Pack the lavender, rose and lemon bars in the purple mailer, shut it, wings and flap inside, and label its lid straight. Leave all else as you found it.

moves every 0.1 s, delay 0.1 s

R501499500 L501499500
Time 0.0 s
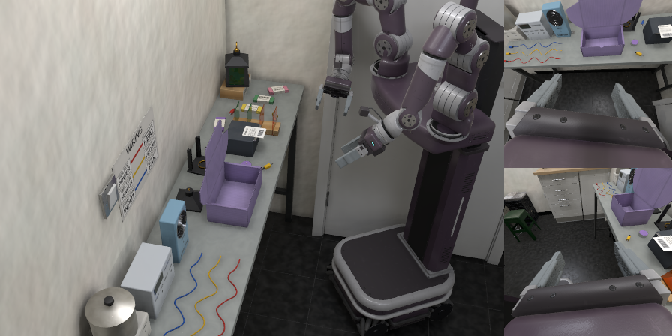C541 R573811695473540412404488524094e588720748 L569783591426567505529526592094e636682607

L500496495499499501500
L500490488498497502500
L499484481497496504500
L498479476495495506500
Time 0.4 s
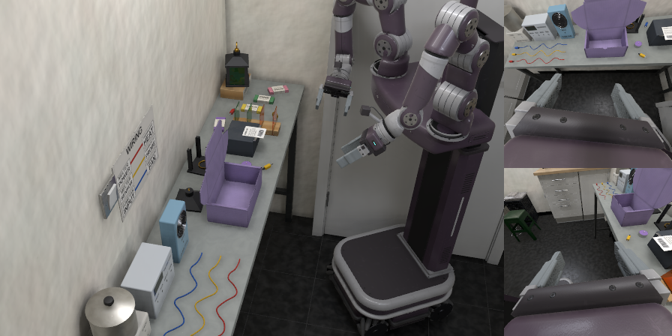C541 R574811695473540412404489524094e588720748 L569780588424565502526528592094e637681607

L499477473495494506500
L499476472496494504500
L498479475496495503500
L499485481496496503500
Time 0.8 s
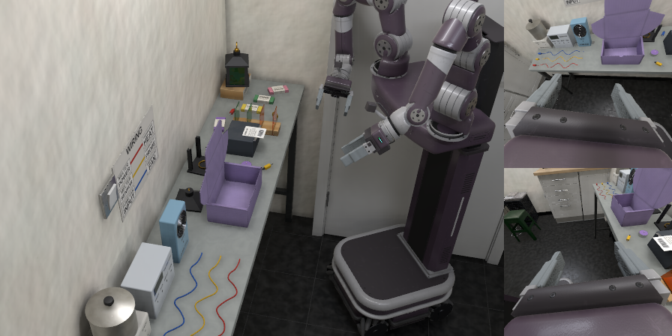C541 R574811695473540412404489524094e588720748 L568769575420559490515537592094e642679609

L500490489497498503500
L500495496
hold
hold
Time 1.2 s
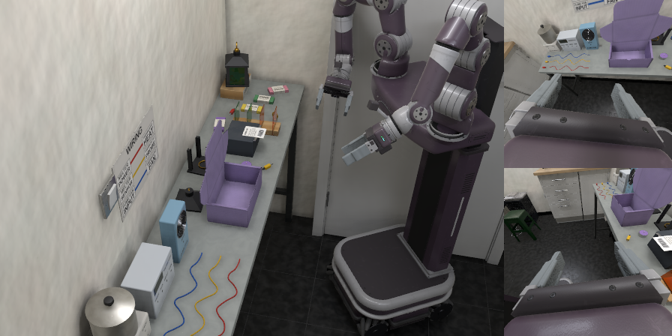C541 R574811695473540412404489524094e588720748 L567767572418556487513540591094e643678610

hold
B503502497
B510506487
B520511475
B530517464
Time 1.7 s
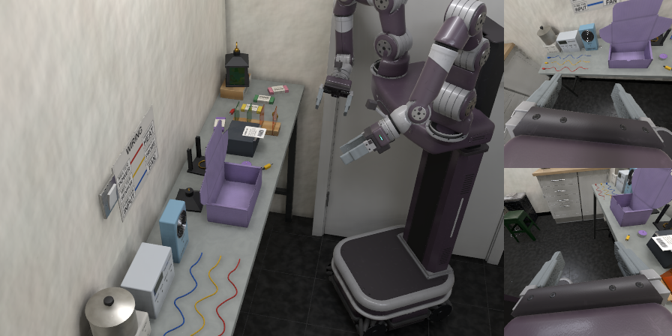C541 R573811695471539413404488526094e588720747 L565766573418556488514540591094e640678608

R496501496 B539522454
B547525445
B552527439
B555529434
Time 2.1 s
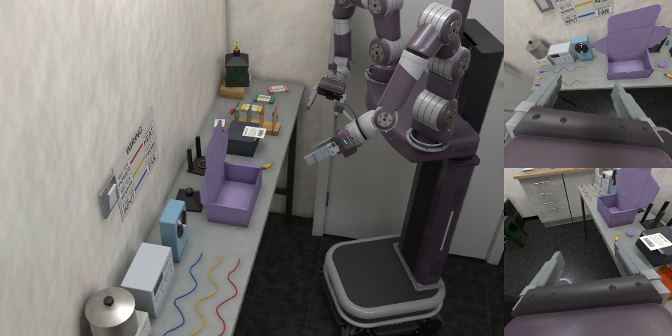C541 R563811692460540417409488539094e586720742 L539767571417556500527540588094e618679597

L499500500 B556529433
B555529435
B554528437
B548525443
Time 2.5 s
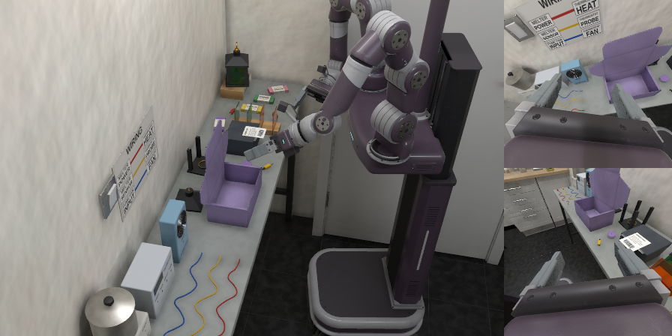C541 R549811691444540427419488557094e581720735 L500767578419556517544540581094e584678586

B542523449
B534519459
B524514471
B514508483
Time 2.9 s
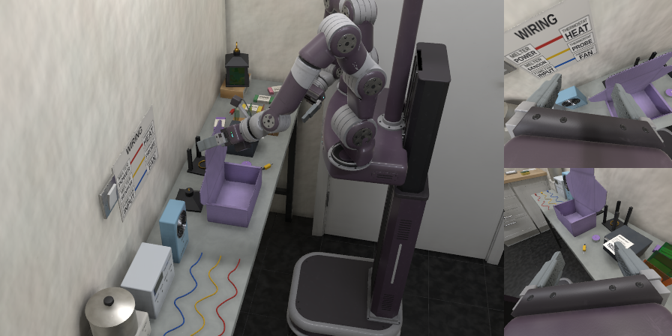C541 R537811691433540437428489569094e577720730 L471767587423557529556539573094e556678583

hold
hold
hold
hold
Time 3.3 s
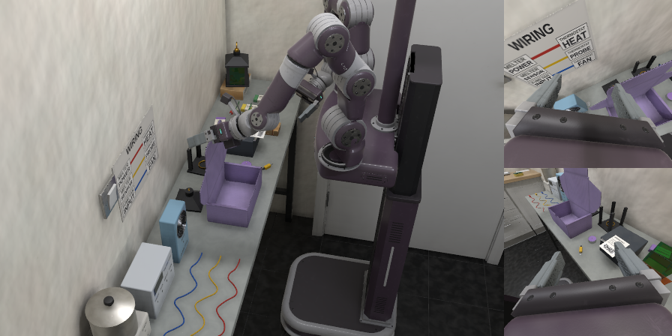C541 R536811692431540439431488571094e576720729 L467766590423556531558540571094e551678583

hold
hold
hold
hold
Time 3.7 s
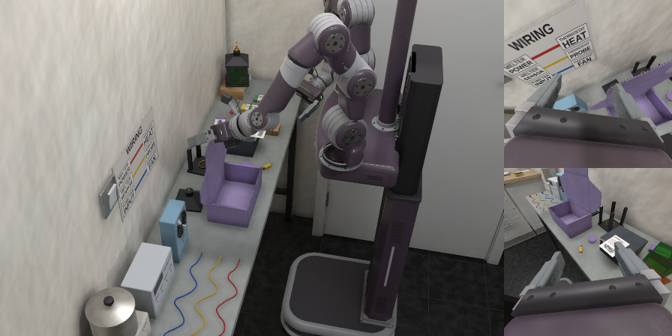C541 R536811692431540439430489571094e576720729 L467767590424556531558539571094e551678583

R496499502500505499500
R490498505499510497500
R485497508501514496500
R481496511503516496500e491488490
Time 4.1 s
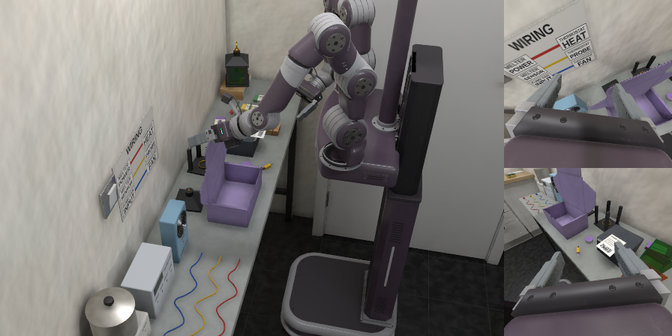C541 R533811694427542446438491578094e575718727 L467767590423556531558540571094e551678583

R478495513506517496500e487484486 Le498498499
R477496514509516496500e484482477 Le500500500
R475496515511515496500e484482468
R473494516512514497500e481482469 Le502500500
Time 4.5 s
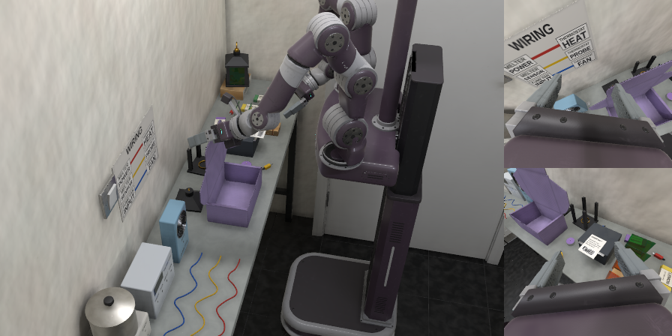C541 R522809700419551470457485589094e568710717 L467767590424556531558540571094e550678583

R471493517513514498500e478484472 Le502500500
R471493518514514498500e477487473 Le502500500
R471492518514514499500e480490472
R472492518513514501500e483495472
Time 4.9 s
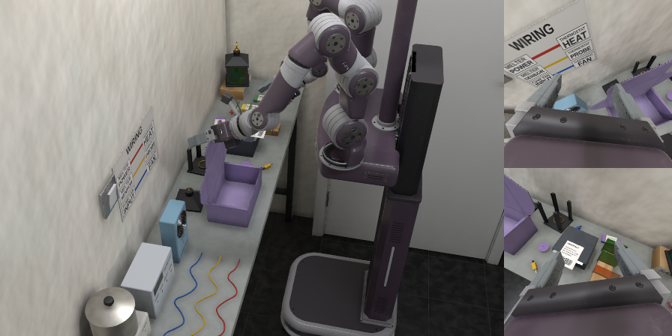C541 R509807707418557498476469592094e558705705 L467767590423556531558540571094e551679583

R473491517512515502500e486499473
R473490517512516503500e485500475
R474491516511516503500
R475492515509516503500
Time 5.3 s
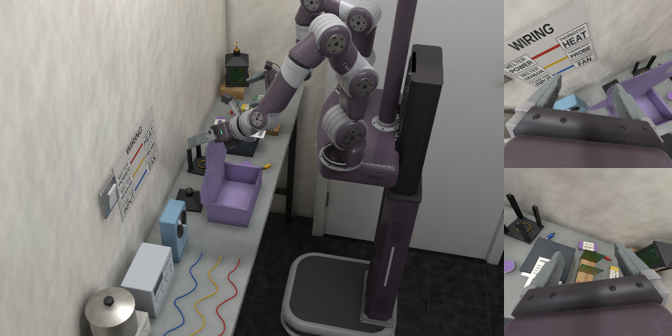C541 R498803714419553523495454589094e554705697 L467767590423556531558540571094e551679583

R477493514508517504500
R479494513507517505500
R482496511505517506500
R484498510504518507496
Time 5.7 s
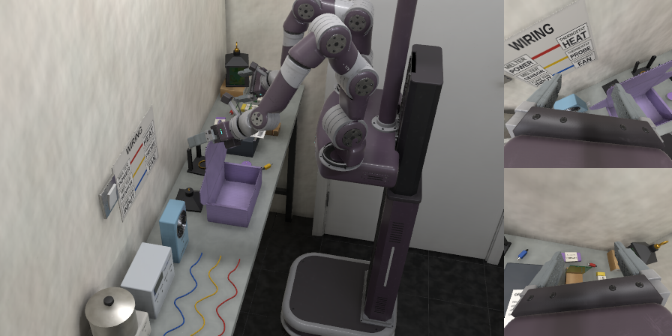C541 R486801721426544551522445580094e544709688 L467767590424556531558540571094e551679583

R486500509503518507500
R488501507501518507497
R489503506500518507500
R491505505499517506500
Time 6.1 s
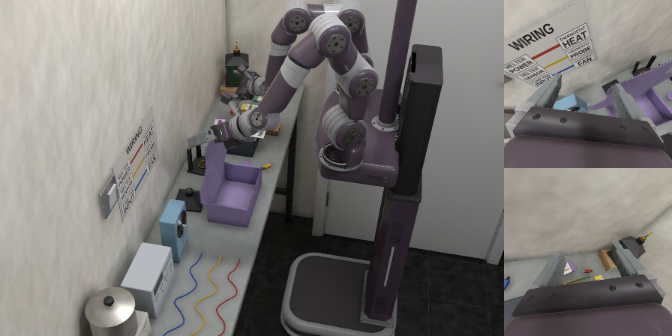C541 R481801724436536569546446571088e538715683 L467767590424556531558540571094e551679583

R492505504497517507500
R493506503496517508495
R495508503496517508500
R496509502495516507497
